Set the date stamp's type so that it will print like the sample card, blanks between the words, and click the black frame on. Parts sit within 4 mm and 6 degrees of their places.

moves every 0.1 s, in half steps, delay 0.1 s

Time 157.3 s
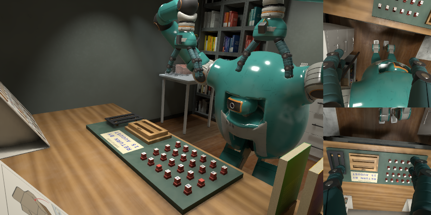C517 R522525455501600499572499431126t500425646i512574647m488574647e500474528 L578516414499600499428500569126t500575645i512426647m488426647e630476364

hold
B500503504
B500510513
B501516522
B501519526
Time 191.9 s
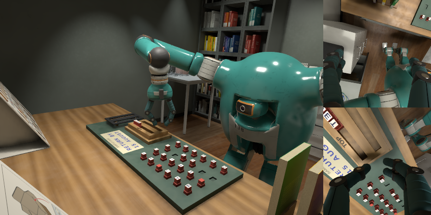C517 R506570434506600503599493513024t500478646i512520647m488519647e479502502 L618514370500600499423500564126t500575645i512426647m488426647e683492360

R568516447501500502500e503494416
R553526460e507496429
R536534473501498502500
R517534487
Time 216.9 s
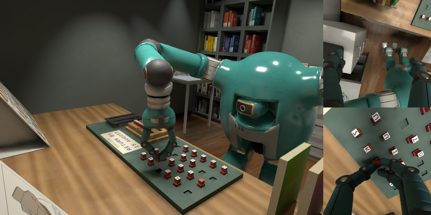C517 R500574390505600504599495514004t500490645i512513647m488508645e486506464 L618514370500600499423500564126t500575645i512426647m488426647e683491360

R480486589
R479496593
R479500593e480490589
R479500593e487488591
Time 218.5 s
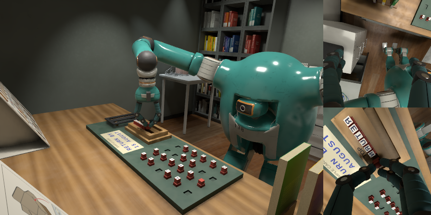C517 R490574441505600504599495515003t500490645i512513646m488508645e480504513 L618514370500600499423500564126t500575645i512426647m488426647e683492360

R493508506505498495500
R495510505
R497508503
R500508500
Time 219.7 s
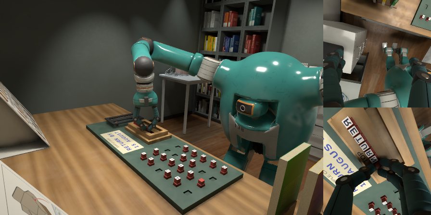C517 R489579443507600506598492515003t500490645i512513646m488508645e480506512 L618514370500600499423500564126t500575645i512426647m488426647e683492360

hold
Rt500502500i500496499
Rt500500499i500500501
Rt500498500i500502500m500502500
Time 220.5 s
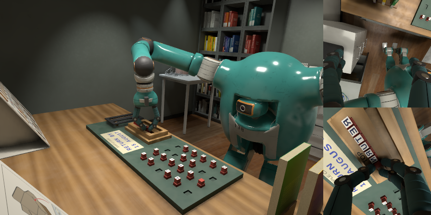C517 R489579443507600506598492516011t500487644i512517647m488512645e480506512 L618514370500600499423500564126t500575645i512426647m488426647e683492360

Rt500489501i500503500m500507501
Rt500490501
Rt500492501m500503501
R498492501t500493502
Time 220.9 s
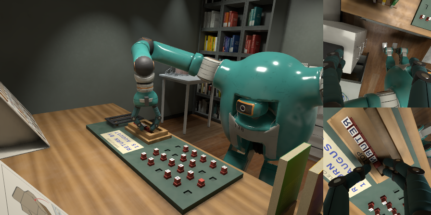C517 R489578443507600506598492516025t500478644i512520647m488519646e480506512 L618514370500600499423500564126t500575645i512426647m488426647e683492360

R498476501t500495502
R510466491t500501501
R527468480t500505500
R546476466t500505499
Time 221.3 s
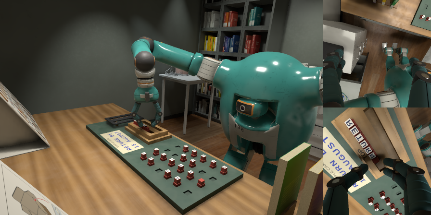C517 R491573441507600506598492516028t500475646i512520647m488520647e480504511 L618514370500600499423500564126t500575645i512426647m488426647e683492360

R566486454498500501500e499484444
R578494445499500502500e500482427
R583498441t500501500e503486416
R585504440498502501500e508490412
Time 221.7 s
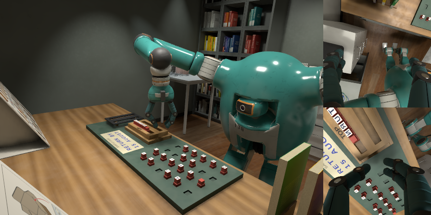C517 R507571429506600505599494516025t500478645i512520647m488520647e480501495 L618514370500600499423500564126t500575645i512426647m488426647e683491360

R583508441498502501500
R573518448498502501500
R555530459
R533536476498500501500
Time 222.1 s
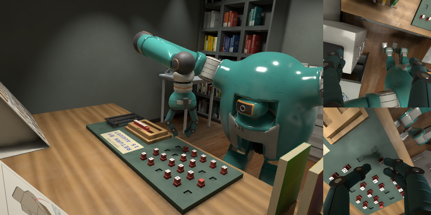C517 R523575417505600504599494514024t500479646i512520647m488520647e482501478 L618514370500600499423500564126t500575645i512426647m488426647e683492360

R514534490
R502524499
hold
hold
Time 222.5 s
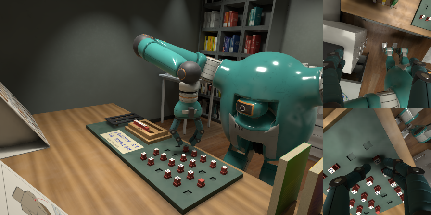C517 R525580416505600504599495514024t500479646i512520647m488520647e482503475 L618514370500600499423500564126t500575645i512426647m488426647e683492360

hold
R502514499t500505500i500495500m500495500
R501526498
R500524500t500505500i500495500m500495500
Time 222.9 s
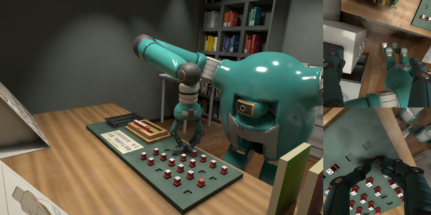C517 R525583416505600504599494515018t500482646i512517647m488517647e482505474 L618514370500600499423500564126t500575645i512426647m488426647e683492360

R500514500t500505500i500495500m500495500
Rt500505500i500495500m500495500
Rt500505500i500495500m500495500
Rt500503499i500498499m500498499
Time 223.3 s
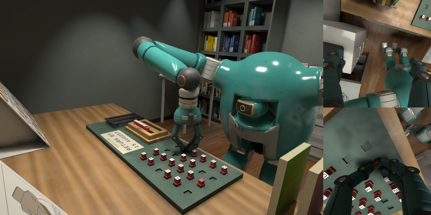C517 R525584416505600504599495515008t500487646i512513647m488512647e482506474 L618514370500600499423500564126t500575645i512426647m488426647e683492360

Rt500505497i500496498m500497498
R500492500t500506497i500495498m500497498
R498480501i500494498m500497499
R493466504
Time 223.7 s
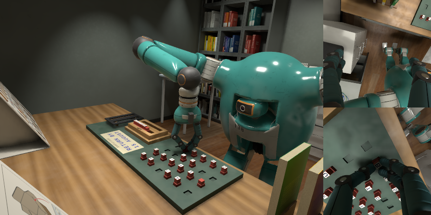C517 R525582416505600504599494514004t500489644i512513647m488508645e482505474 L618514370500600499423500564126t500575645i512426647m488426647e683492360

R484454511t500504499i500493498e501474525
R465454524
R443462539
R425478551
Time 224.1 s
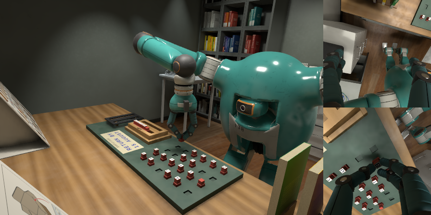C517 R517573421505600503599495514004t500489645i512513647m488507645e481501485 L618514370500600499423500564126t500575645i512426647m488426647e683491360

R420490554
R421496552
R424500549
R437504541
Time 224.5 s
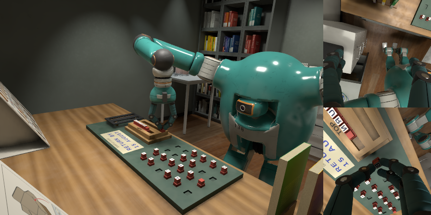C517 R500572433505600503599495514004t500489645i512513647m488507645e479503503 L618514370500600499423500564126t500575645i512426647m488426647e683491360

R451506533502498499500
R469508521
R482510511
R493506504
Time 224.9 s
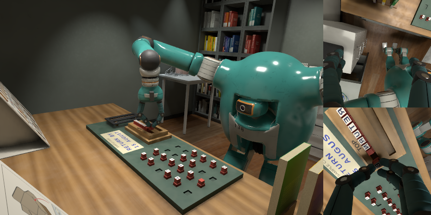C517 R492573438505600504599494515004t500489645i512513647m488507645e479504509 L618514370500600499423500563126t500575645i512426647m488426647e683491360

R498502501e502492501
hold
hold
R497504503499504498500
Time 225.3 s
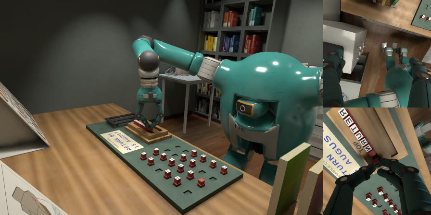C517 R492574439505600504599494515004t500489645i512513647m488507645e480503509 L618514370500600499423500563126t500575645i512426647m488426647e683492360

R494506508499508496500
R495506505
R498508501
R500510500
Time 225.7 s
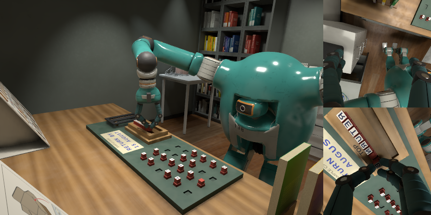C517 R491575440507600503599493512004t500489645i512513647m488507645e480504511 L618514370500600499423500564126t500575645i512426647m488426647e683492360

R500510500
R499510502
R499512502
R499510502
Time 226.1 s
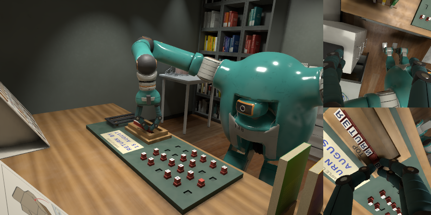C517 R491577440507600503599493512004t500489645i512513647m488507645e480505511 L618514370500600499423500564126t500575645i512426647m488426647e683492360

R500508500
hold
hold
hold
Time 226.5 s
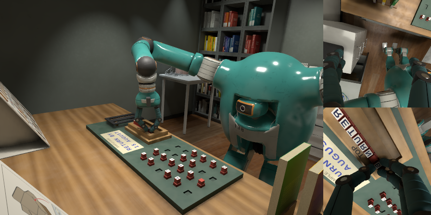C517 R491578440507600503599493512004t500489645i512513647m488507645e480505511 L618514370500600499423500564126t500575645i512426647m488426647e683492360

Rt500502499i500496498
Rt500501500i500499500
Rt500498500i500502500m500502500
Rt500497500i500503500m500503500
Rt500496500i500504500m500505500
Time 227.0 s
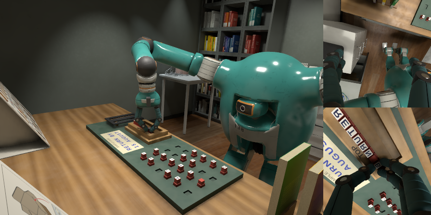C517 R491578440507600503599493512006t500488645i512514647m488508645e480505511 L618514370500600499423500564126t500575645i512426647m488426647e683492360

Rt500492500i500507500m500509501
Rt500492500i500505500m500509501
Rt500492500m500507501
Rt500494501m500504501
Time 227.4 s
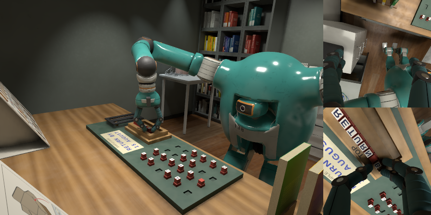C517 R491578440507600503599493512020t500481645i512520647m488517646e480505511 L618514370500600499423500564126t500575645i512426647m488426647e683492360

hold
R500492500m500502501
R500476500
R504466491t500501500m500501500
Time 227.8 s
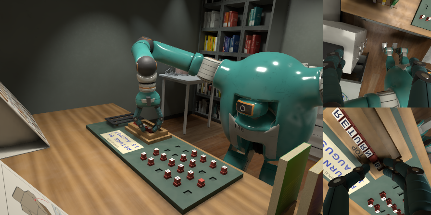C517 R491577440507600503599493512026t500476646i512520647m488519647e480504511 L618514370500600499423500564126t500575645i512426647m488426647e683492360

R514468475t500502500
R524478454t500503500
R533486434
R538494423
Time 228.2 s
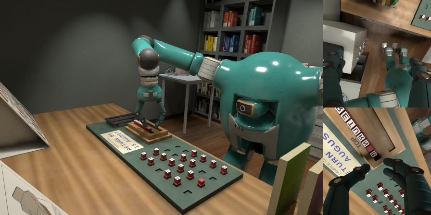C517 R495571433507600503599493512024t500478646i512520647m488520646e479503501 L618514370500600499423500564126t500575645i512426647m488426647e683492360

R543498417501498502500e507490407
R544500415e512492405
R544500415e518494410
R544500415
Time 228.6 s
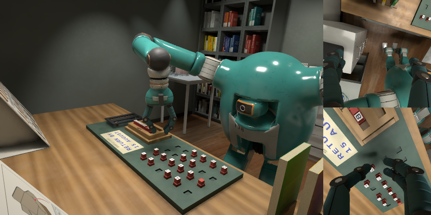C517 R504571414506600504599493513024t500479646i512520647m488520646e481501480 L618514370500600499423500564126t500575645i512426647m488426647e683492360

R542500413
R542504415499498502500
R543510419
R536518429
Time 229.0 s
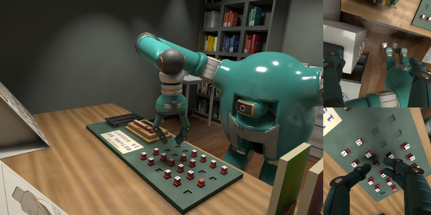C517 R513571395505600504599494514024t500479646i512520647m488520646e488503461 L618514370500600499423500564126t500575645i512426647m488426647e683492360

R526530447
R516534468
R506530486
R501520496
